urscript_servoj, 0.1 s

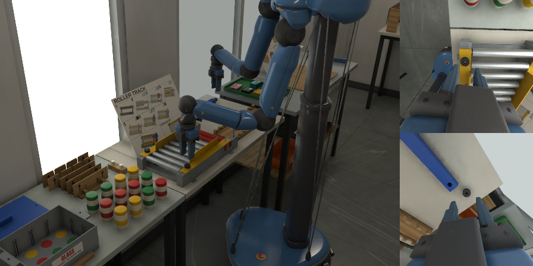R joints 61 14 84 0 -99 -85, 293 -604 84, 0 1 -100, 40 -92 0, 44. L joints 4 5 105 0 -110 40, 459 244 134, 0 0 -100, 70 -72 0, 37. Torso joints 777. Base. Camera 454 1848 1081, -3 -88 -47, -100 2 2
servoj([1.0724, 0.2431, 1.4743, 0.0066, -1.7197, -1.4860]) # right
rq_move(135) # right
servoj([0.0773, 0.0874, 1.8324, 0.0019, -1.9186, 0.6939]) # left
rq_move(155) # left
set_torso([0.777])
set_base([0.000, 0.000, 0.0000])

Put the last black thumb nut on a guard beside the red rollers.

servoj([1.0695, 0.2426, 1.4737, 0.0039, -1.7162, -1.4815]) # right
servoj([0.0815, 0.0783, 1.8438, 0.0008, -1.9210, 0.7384]) # left
set_base([0.000, 0.000, 0.0001])
